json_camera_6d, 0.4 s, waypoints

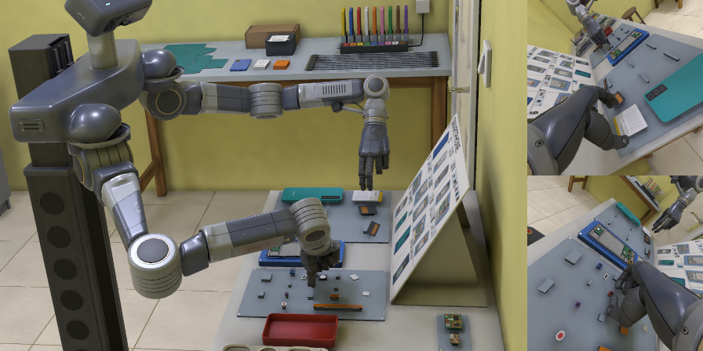R 108 224 1670, 8 91 42, 18 -42 89, 5, tips 18 32 106, 18 62 108, 7 43 74, -10 40 66, -22 39 60. L 270 10 2025, 7 92 38, 22 -38 90, 65, tips 15 -7 124, 24 -87 126, 6 -87 125, -10 -41 66, -22 -39 60. Base. Camera 895, -8 -91 -40
{"right": {"position": [0.108, 0.224, 1.670], "rotation": [-0.981, -0.005, 0.193, 0.177, -0.422, 0.889], "gripper": 0.005, "thumb": [0.018, 0.032, 0.106], "index": [0.018, 0.062, 0.108], "middle": [0.007, 0.043, 0.074], "ring": [-0.010, 0.040, 0.066], "little": [-0.022, 0.039, 0.060]}, "left": {"position": [0.270, 0.010, 2.025], "rotation": [-0.974, -0.018, 0.228, 0.217, -0.383, 0.898], "gripper": 0.065, "thumb": [0.015, -0.007, 0.124], "index": [0.024, -0.087, 0.126], "middle": [0.006, -0.087, 0.125], "ring": [-0.010, -0.041, 0.066], "little": [-0.022, -0.039, 0.060]}, "base": [0.000, 0.000, 0.000]}

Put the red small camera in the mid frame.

{"right": {"position": [0.109, 0.233, 1.675], "rotation": [-0.982, 0.005, 0.187, 0.168, -0.424, 0.890], "gripper": 0.005, "thumb": [0.018, 0.033, 0.106], "index": [0.018, 0.062, 0.108], "middle": [0.007, 0.043, 0.073], "ring": [-0.010, 0.040, 0.065], "little": [-0.021, 0.040, 0.060]}, "left": {"position": [0.270, 0.010, 2.025], "rotation": [-0.974, -0.018, 0.228, 0.217, -0.383, 0.898], "gripper": 0.066, "thumb": [0.015, -0.006, 0.124], "index": [0.024, -0.087, 0.126], "middle": [0.006, -0.088, 0.125], "ring": [-0.010, -0.041, 0.066], "little": [-0.021, -0.039, 0.060]}, "base": [0.000, 0.000, 0.000]}
